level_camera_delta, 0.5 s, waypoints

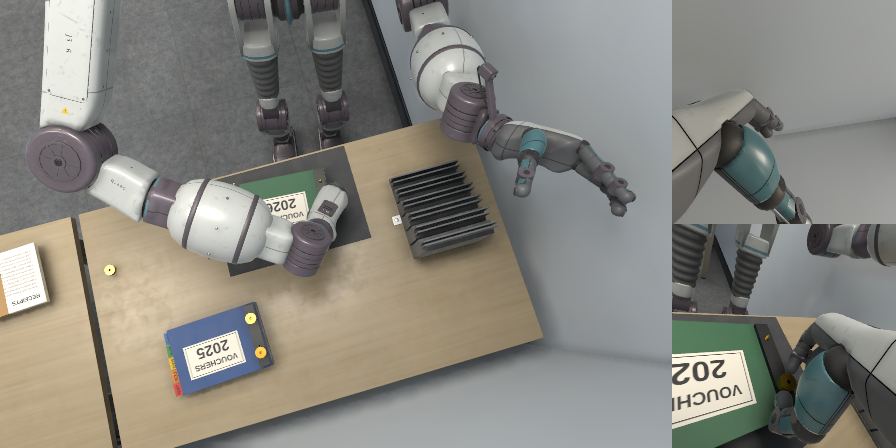R -13 1144 247, 1 100 3, 48 -3 88, 14, tips 24 34 134, 26 83 135, 9 54 93. L 339 665 174, -7 -56 -83, -100 -2 10, 119, tips 21 14 152, 30 -130 154, 6 -130 154. Base. Camera 1189, 1 98 19, 100 -1 0

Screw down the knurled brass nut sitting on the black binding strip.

R502499501500500500493t500505500i501495500m500500500 L500500500t500500500 B500500500
